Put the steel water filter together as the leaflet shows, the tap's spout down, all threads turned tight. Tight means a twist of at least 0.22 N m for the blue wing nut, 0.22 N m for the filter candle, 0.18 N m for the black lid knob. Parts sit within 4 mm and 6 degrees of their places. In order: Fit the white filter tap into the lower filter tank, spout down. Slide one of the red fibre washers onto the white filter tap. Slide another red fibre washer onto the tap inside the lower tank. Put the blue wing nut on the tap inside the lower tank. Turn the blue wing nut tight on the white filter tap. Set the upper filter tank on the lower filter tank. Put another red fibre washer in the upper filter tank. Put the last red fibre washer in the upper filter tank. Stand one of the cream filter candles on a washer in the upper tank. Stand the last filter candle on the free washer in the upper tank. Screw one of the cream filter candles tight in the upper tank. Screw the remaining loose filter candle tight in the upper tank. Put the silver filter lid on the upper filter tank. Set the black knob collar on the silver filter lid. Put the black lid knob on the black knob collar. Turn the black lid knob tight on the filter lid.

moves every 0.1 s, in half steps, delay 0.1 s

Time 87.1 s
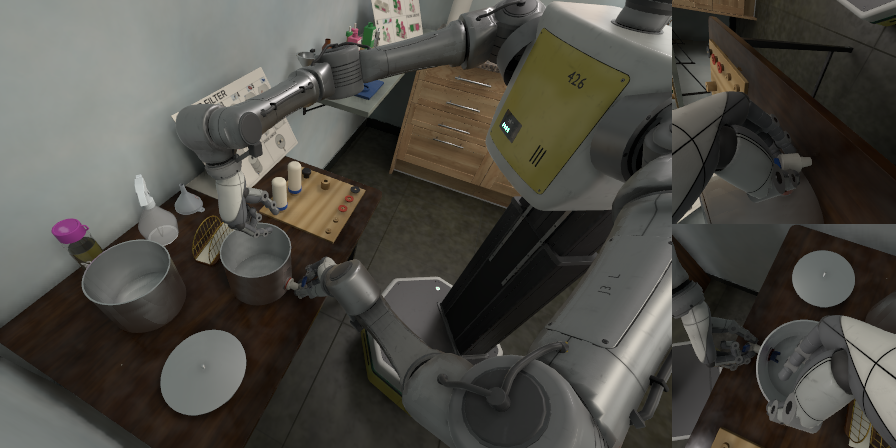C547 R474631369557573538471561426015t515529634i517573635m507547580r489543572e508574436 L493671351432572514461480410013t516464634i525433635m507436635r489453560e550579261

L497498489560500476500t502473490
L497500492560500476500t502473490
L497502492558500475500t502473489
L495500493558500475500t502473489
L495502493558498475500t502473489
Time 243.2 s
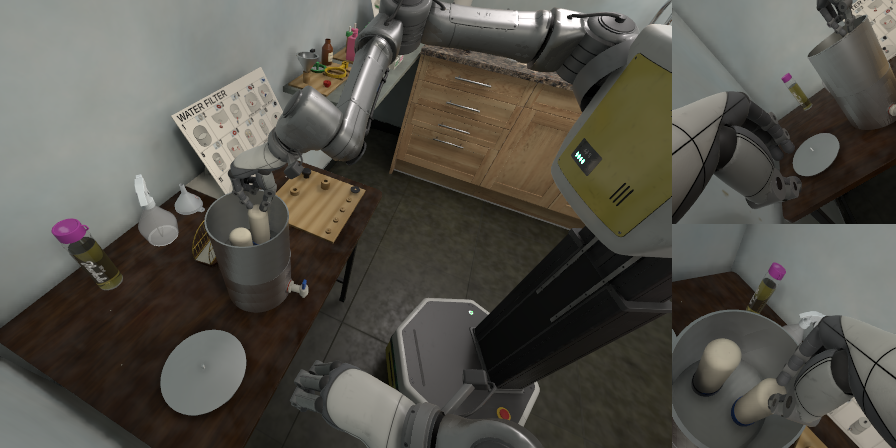C547 R467618368501600499408501539004t516535634i517565635m507547580r489544571e537546434 L506626282466593516584537460028t515472634i525427635m507427635r489427631e612570210

R503506500503626500500
R503506500503626500500i500501501e503538351
R506498503503594500500
R507486501503546500500
R506484503
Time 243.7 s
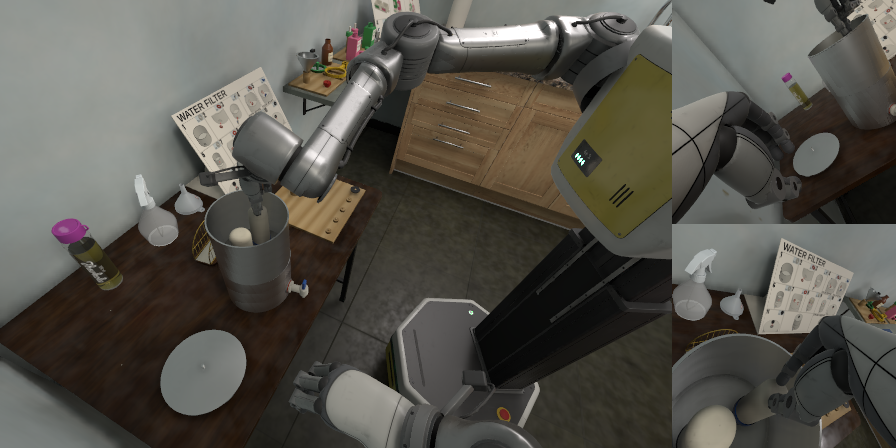C547 R467617368500600499470501595004t516536634i517565636m507547580r489544571e537552408 L506626281466593516584537460028t515472634i525427635m507427635r489427631e612570210

hold
Ri500500499
hold
R501498501
R500498503500470500500
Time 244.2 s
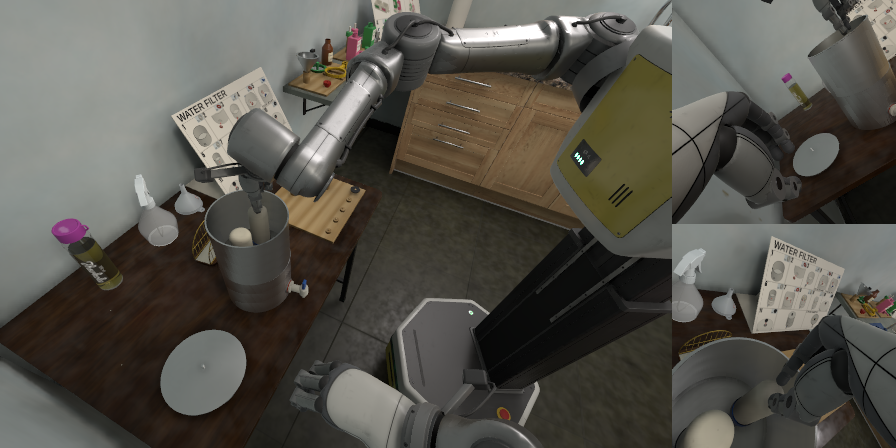C547 R467616368500600500471500596004t516536634i517565635m507547580r489543571e537551407 L506626281466593516584537460028t515472634i525427635m507427635r489427631e612570210

R502498504500422500500e495476585
R503498506500388500500
R505498507499376501500e504474626
R504498504497376500500e513482623
R504498501499376499500
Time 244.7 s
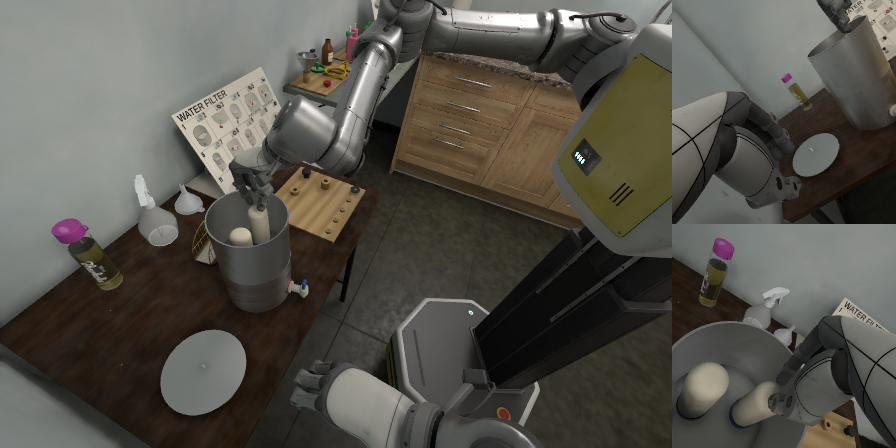C547 R467616368500600501406500535004t516536634i517565635m507547580r489544571e537545434 L506626282466593516584537460028t515472634i525427635m507427635r489426631e612570210

R503500500499376499500e521490592
R501498501497374500500
R502498504496406502500
R502504504496456502500
R503510503497488500500
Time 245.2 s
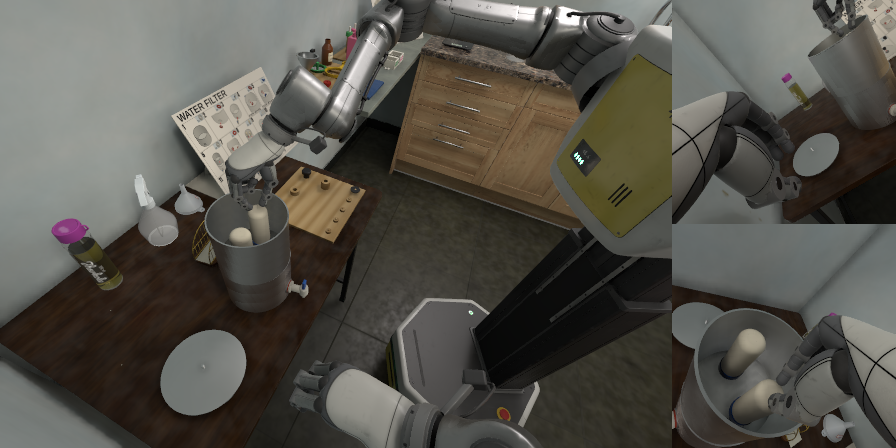C547 R467617368500600501413500451004t516536634i517565635m507547580r489543571e541542450 L506626282466593516584537460028t515472634i525427635m507427635r489427631e612570210

R501512501
R500508503499530499500
R502506504499576499500e489524468
R503506503500608500500e480520439
R503506503501622501500i499501501
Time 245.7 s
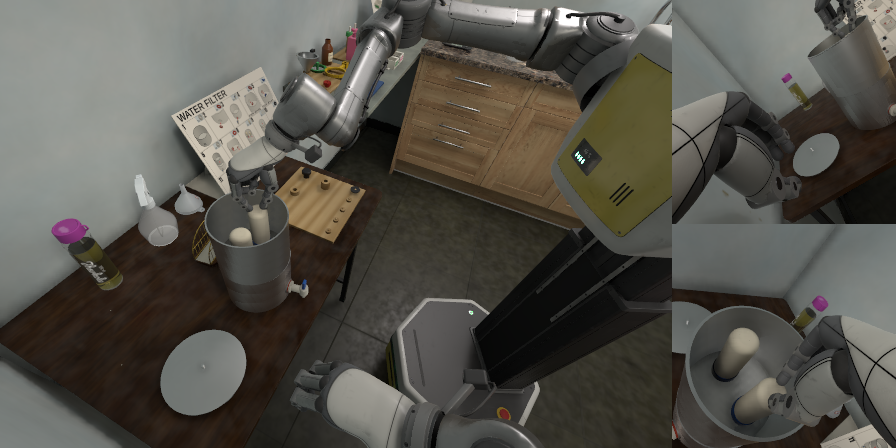C547 R467618368501600499400501504004t516536634i517565635m507547580r489544571e539546444 L506626282466593516584537460028t515472634i525427635m507427635r489427631e612570210

R501506501501624501500e478520391
R501506501501624501500
R503506500503626500500
R504506501503626500500t500501500e500536351
R506506500503598500500
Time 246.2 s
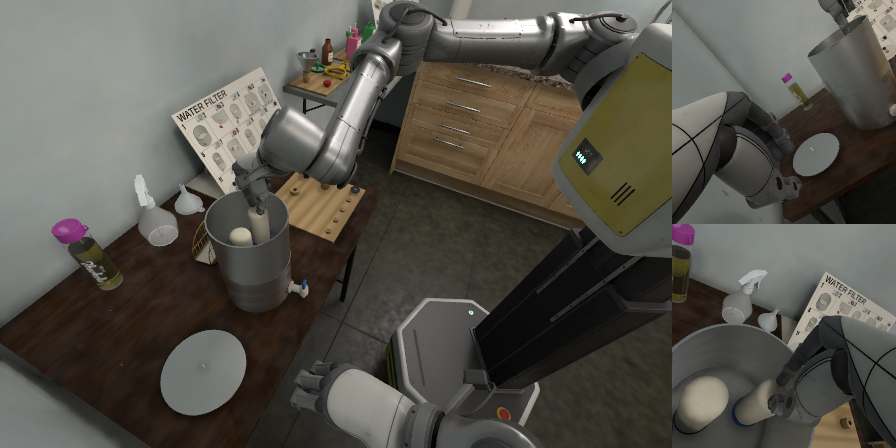C547 R467618368500600499450501587004t516535634i517564636m507547580r489544571e536551415 L506626282466593516584537460028t515472634i525427635m507427635r489426631e612570210

R506504500503550500500i499502500
R506506503503516500500
hold
hold
R504496501t499496500i499505500
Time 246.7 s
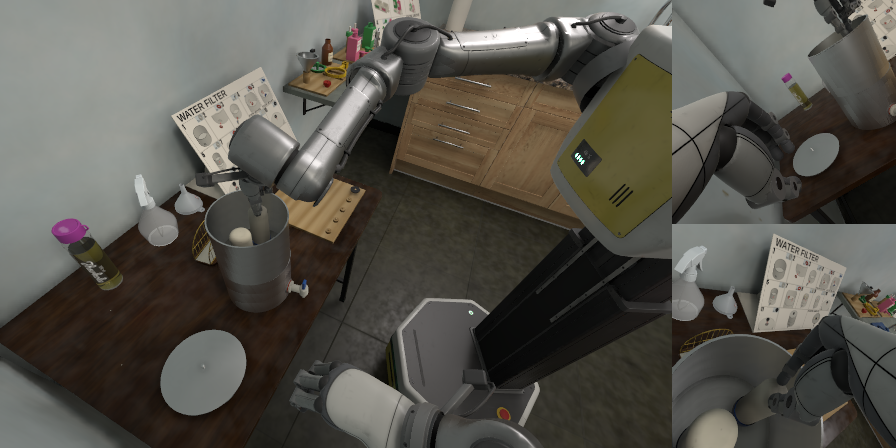C547 R467618368500600500471500596004t516536634i517566635m507547580r489543571e537553407 L506626282466593516584537460028t515472634i525427635m507427635r489427631e612570210

R503488500500494500500t499495501i499506500
R501486501500462500500t499494501
R500490503500426500500t500498500i500501500
R503496506500406500500i500499500e497476598
R504498504500402500500
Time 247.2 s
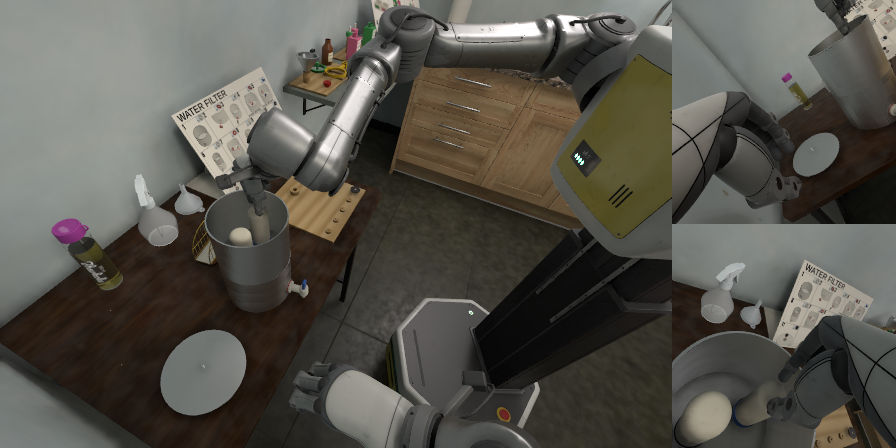C547 R467616368500600501433500574011t515531635i516570635m507547580r489544571e536549421 L506626282466593516584537460028t515472634i525427635m507427635r489427631e612570210

R503498503497402500500
R503500500497402500500e510488590
R501498501497402500500
R503498503499408499500
R504502504497442500500
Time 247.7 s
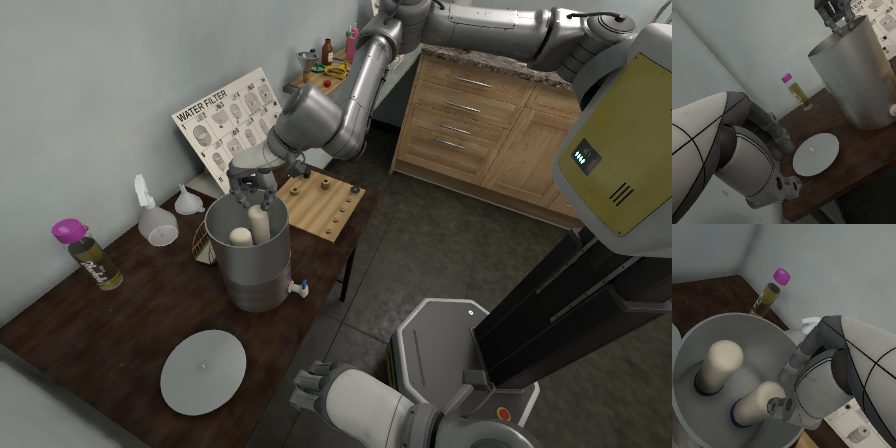C547 R467617368501600501400501496010t515532634i516569635m507547580r489544571e539545443 L506626282466593516584537460028t515472634i525427635m507427635r489427631e612570210

R503506503
R501514501499496501500
R500518500e497512492
R503522503e497510492
R502528504t500501500
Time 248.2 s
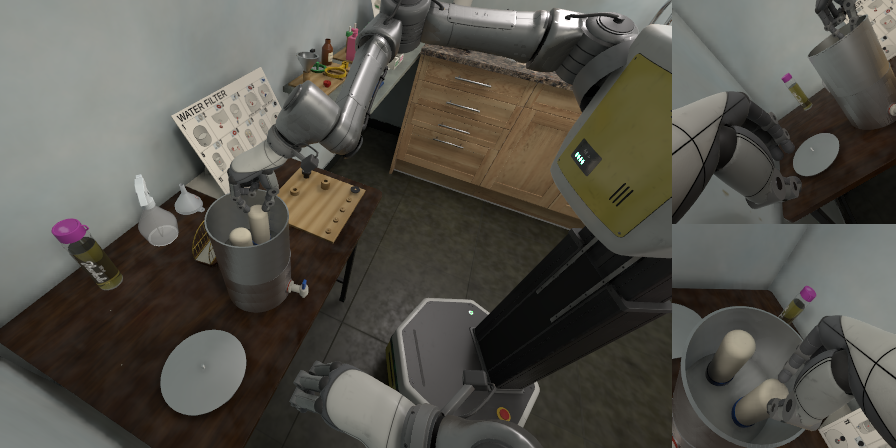C547 R467619368499600500401499486011t515532634i516570636m507547580r489544571e540547445 L507626282466593516584538460028t515472634i525427635m507427635r489427631e612570210

R502528504t500501500
R500526503499504499500t500504499i501494498m500500499
R500526503499522499500t500506499i501492498m500500497r500500498
R500526503501542499500t500506499r500500497
R503526503501552499500t500507499m500500497
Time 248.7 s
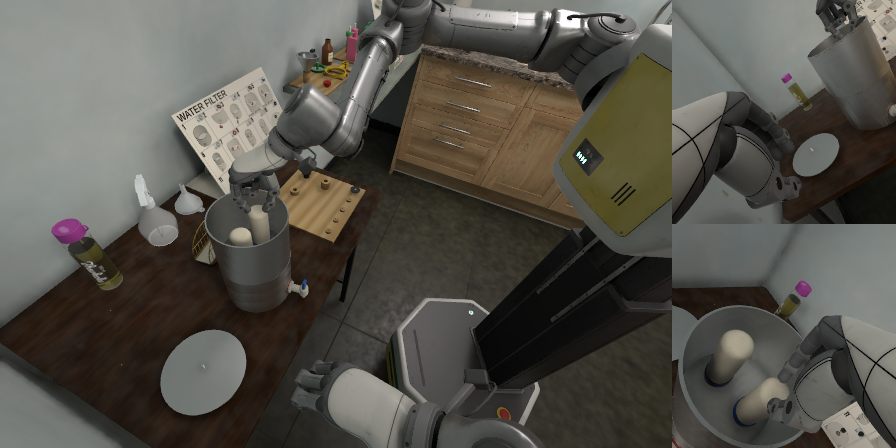C547 R467619368500600500400500501011t515531633i517569635m507547578r489544570e539548442 L507626282466593516584538460028t515472634i525427635m507427635r489426631e612570210

R503526503500554500500t500507499m500500498r500501498
R503526503500554500500e492520452
R503524503503554500500e492518444
R503524503503554500500e493520442
R503524503500554500500e495522444
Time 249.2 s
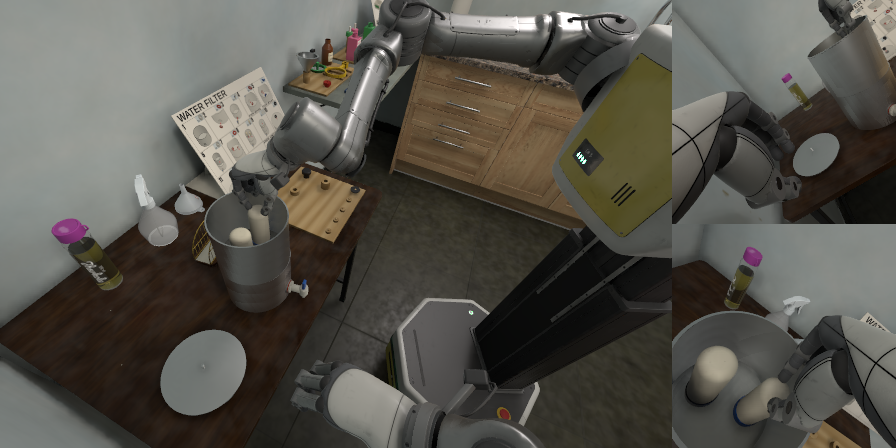C547 R467619368500600500411500546011t516531633i516569635m507547576r489544568e537550431 L507626282466593516584538460028t515472634i525427635m507427635r489427631e612570210

R503524503500554500500
R504524501501550499500
R503524500501532499500
R503524500501514499500
hold
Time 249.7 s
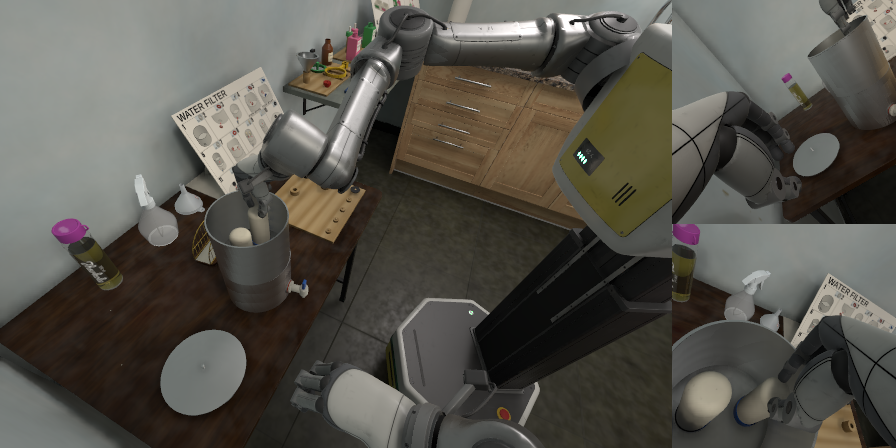C547 R467619368500600500431500573011t516532633i517570635m507547576r489544568e536552422 L507626282466593516584538460028t515472634i525427635m507427635r489427631e612570210

hold
hold
R503514500
R503502500
R501486499500496500500
R501470496500486500500
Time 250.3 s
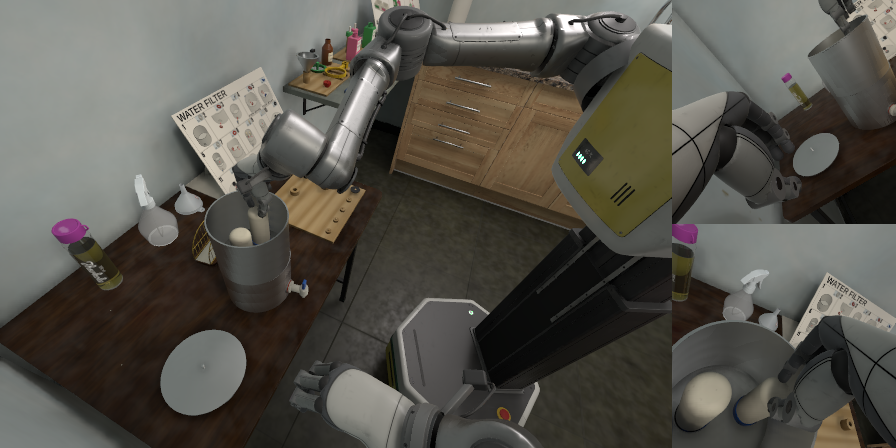C547 R467618367500600500429500571005t516535633i517565634m507547576r489544568e536552422 L506626282466593516584537460028t515472634i525427635m507427635r489426631e612570210

R498468485500454500500t500504499m500500499r500500499e500472524
R497476473500420500500t499503499i500497499e501474544
R496486469499402501500t500503499i501496499m500500499r500500499e504482555
R495492473499416501500t499496502i499503502m500500505r500499504
R495494487499456501500t499496502i499505502
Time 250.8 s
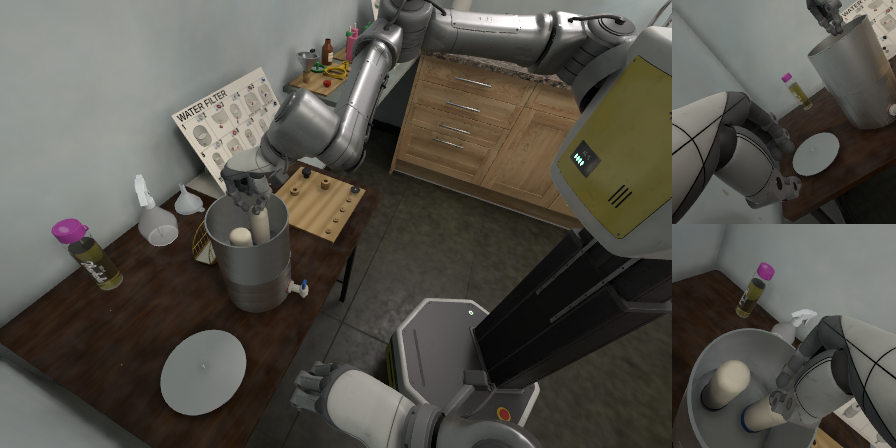C547 R465613361500600501402500517000t517538632i518561634m507547576r489544568e537546432 L506625282466593516584538460028t515472634i525427635m507427635r489426631e612570210

Rt500506499i501495499m500500502r500499502
R503498500t500500501i500501501m500500501r500500501
Rt500504499i500496499
Rt499496501i499505501
hold
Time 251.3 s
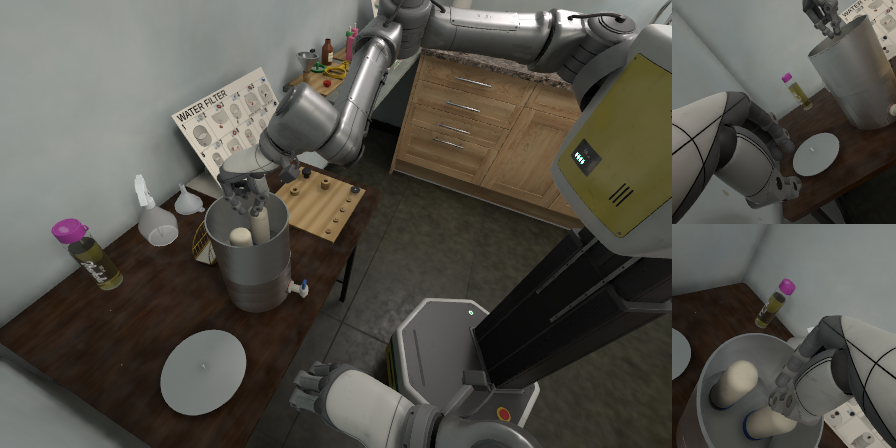C547 R465613360500600500401500512000t517539633i517562634m507547580r489544571e537546434 L506626282466593516584537460028t515472634i525427635m507427635r489427631e612570210

R503498500500492500500
R504500498500482500500
R499500489500456500500
R497500476499424499500
R493500469499402499500e502492513
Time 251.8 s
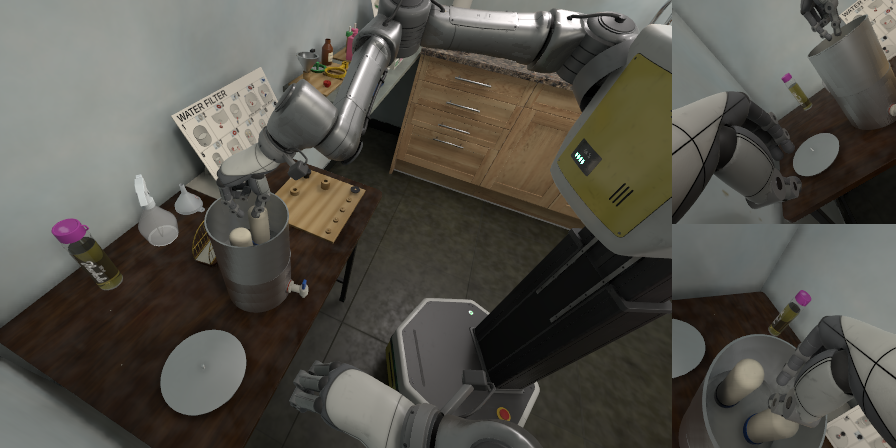C547 R465614357501600501402501481004t516536634i517565635m507547580r489544571e538546437 L506626282466593516584537460028t515472634i525427635m507427635r489427631e612570210

R493502466497396500500e498482490 Le496502502
R491500468497410500500e496482469
R493498475497430503500e493498464
R498498485497456503500
hold
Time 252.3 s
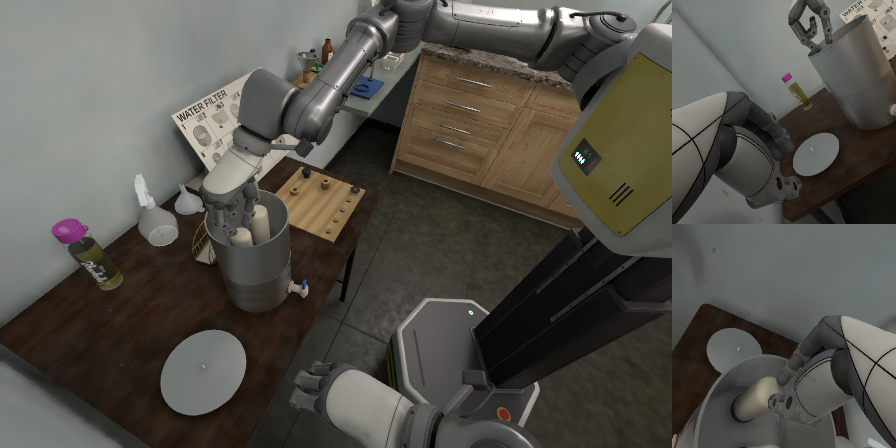C547 R462614349500600500439500420004t516536634i517565635m507547580r489544571e537543433 L506626281466593516584537460028t515472634i525427635m507427635r489426631e612570210

R504500501499496499500
hold
R503498503500500500500
hold
R503500503501480501500
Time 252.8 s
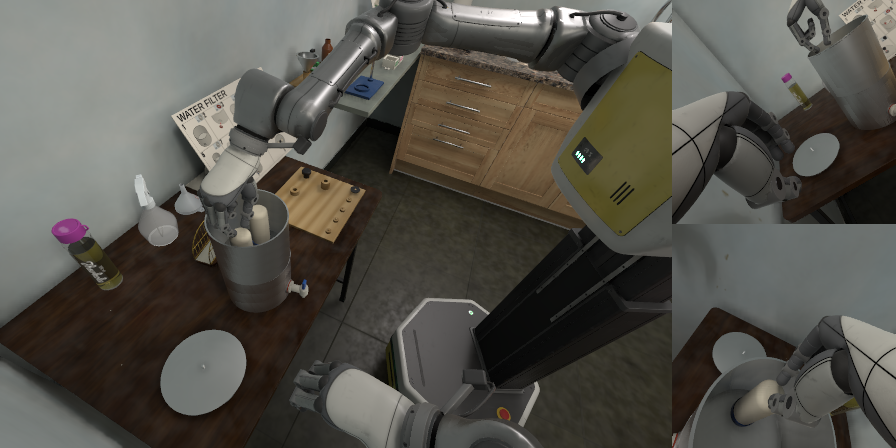C547 R462614350500600500441500419004t516536634i517565635m507547580r489544571e537544433 L506626282466593516584537460028t515472634i525427635m507427635r489426631e612570210

R500502503501452501500
R500502503500434500500
R503500500500430500500
R506502500500448500500
R507508501500476500500
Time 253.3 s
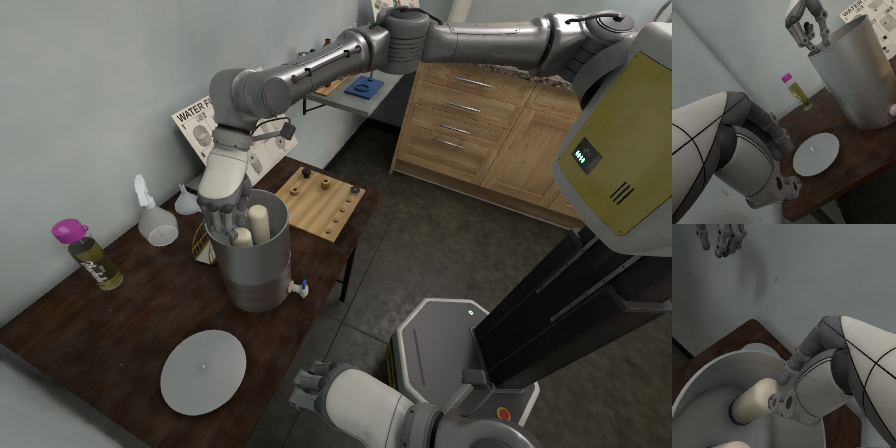C547 R462616349500600500486500401004t516536634i517565635m507547580r489544571e536553422 L506626282466593516584537460028t515472634i525427635m507427635r489427631e612570210

R506508503
R504510504
R502508504503524500500t500502500i500498500
R500508503503554500500t501506498i501494498m500500498r500500499e502474545
R502508504500574500500m500500497r500500497e499442548
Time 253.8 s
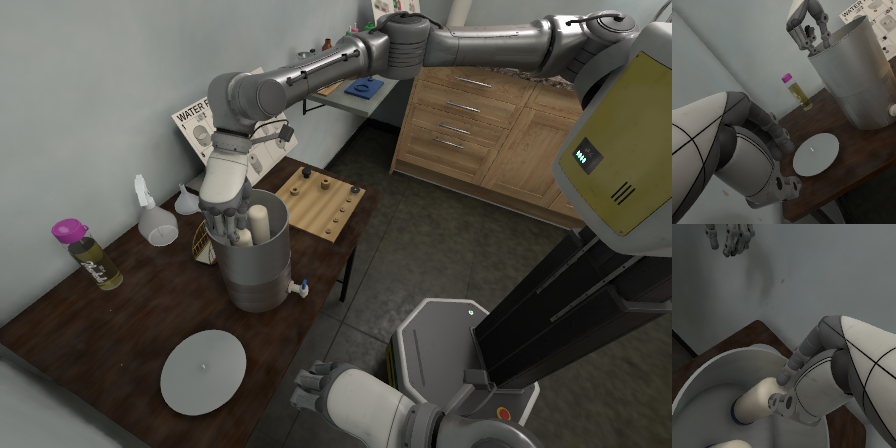C547 R462617349500600501470501405004t516536634i517564635m507547580r489544571e536551425 L506626282466593516584538460028t515472634i525427635m507427635r489426631e612570210

R503508506499578501500t500507498m500500497e501436531
R504508504497574500500t500506499m500500497r500501497e502456515
R507510504497572500500t500506499e502502515
R506510503499580501500t500506499e500548508 Le496502502
R506510503500598500500t500505499e498560485
